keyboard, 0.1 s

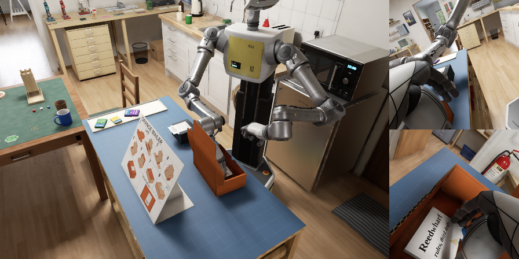R 106 968 984, 2 100 -4, 44 -4 -90, 80, tips 11 3 134, 25 98 136, 7 101 135, -11 97 132. L 272 820 1041, -2 94 35, 72 26 -64, 58, tips 13 -14 134, 25 -88 135, 7 -88 135, -11 -44 71. Base. Camera 992, -1 59 81, 100 1 0

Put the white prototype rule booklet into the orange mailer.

R> z8 thumb -1 -4 0 index 0 4 0 middle 0 3 0 ring 0 4 0
